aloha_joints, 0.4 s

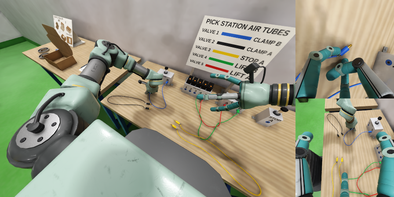R joints 59 34 -35 122 -116 95 -97, 436 -30 317, 9 81 -58, 83 -38 -40, 142, tips 0 -82 147, 71 41 147, -71 41 147. L joints 90 39 -123 99 -147 82 98, 554 318 29, 30 34 -89, 60 66 46, 29, tips 0 -29 102, 17 -9 146, -17 -9 146. Torso joints 437. Base. Head 33 52. Camera 90 41 615, 52 33 -79, 54 -84 0
[1.565, 0.680, -2.144, 1.722, -2.568, 1.439, 1.719, 0.20, 0.000, -0.029, 0.102, 0.017, -0.009, 0.146, -0.017, -0.009, 0.146, 1.025, 0.599, -0.609, 2.134, -2.025, 1.654, -1.698, 1.00, 0.000, -0.082, 0.147, 0.071, 0.041, 0.147, -0.071, 0.041, 0.147, 0.437, 0.000, 0.000, 0.000, 0.569, 0.905]

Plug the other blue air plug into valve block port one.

[1.524, 0.675, -2.138, 1.666, -2.574, 1.401, 1.712, 0.20, 0.000, -0.029, 0.102, 0.017, -0.009, 0.147, -0.017, -0.009, 0.146, 1.026, 0.598, -0.609, 2.133, -2.026, 1.654, -1.698, 1.00, 0.000, -0.082, 0.147, 0.071, 0.041, 0.147, -0.071, 0.041, 0.147, 0.437, 0.000, 0.000, 0.000, 0.569, 0.905]
